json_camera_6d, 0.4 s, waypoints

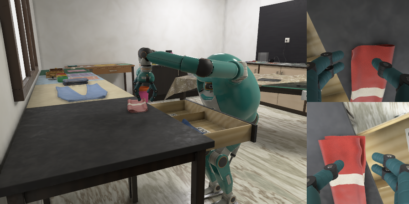R -67 -76 1481, -3 97 24, 100 1 9, 48, tips 0 -33 145, 12 33 147, -12 32 147. L -42 -19 1248, -2 97 23, -99 0 -10, 49, tips 0 34 145, 12 -32 147, -12 -32 147. Base. Camera 1188, -2 -97 -24
{"right": {"position": [-0.067, -0.076, 1.481], "rotation": [-0.085, -0.242, 0.967, 0.996, 0.010, 0.090], "gripper": 0.048, "thumb": [0.000, -0.033, 0.145], "index": [0.012, 0.033, 0.147], "middle": [-0.012, 0.032, 0.147]}, "left": {"position": [-0.042, -0.019, 1.248], "rotation": [0.097, 0.233, -0.968, -0.995, -0.001, -0.100], "gripper": 0.049, "thumb": [0.000, 0.034, 0.145], "index": [0.012, -0.032, 0.147], "middle": [-0.012, -0.032, 0.147]}, "base": [0.000, 0.000, 0.000]}

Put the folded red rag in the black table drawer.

{"right": {"position": [-0.068, -0.050, 1.485], "rotation": [-0.081, -0.241, 0.967, 0.997, -0.020, 0.079], "gripper": 0.044, "thumb": [0.000, -0.031, 0.145], "index": [0.012, 0.030, 0.147], "middle": [-0.012, 0.030, 0.147]}, "left": {"position": [-0.046, 0.000, 1.268], "rotation": [0.093, 0.233, -0.968, -0.996, 0.021, -0.091], "gripper": 0.043, "thumb": [0.000, 0.031, 0.145], "index": [0.012, -0.030, 0.147], "middle": [-0.012, -0.030, 0.147]}, "base": [0.000, 0.001, 0.000]}
